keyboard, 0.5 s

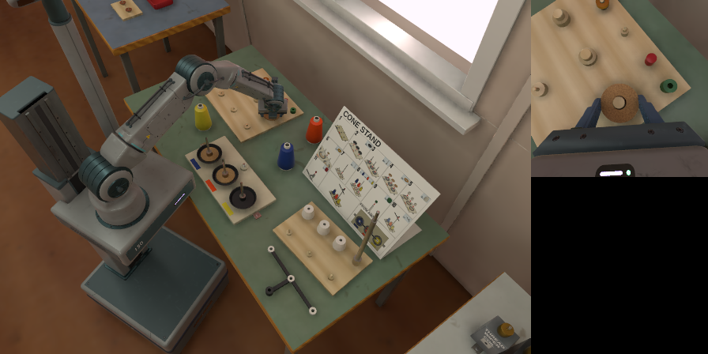R 23 1208 1166, -2 89 46, 100 1 2, 65. Base. Camera 1236, 0 82 58, 100 0 0

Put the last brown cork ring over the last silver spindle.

> a9 r40 s36 x6
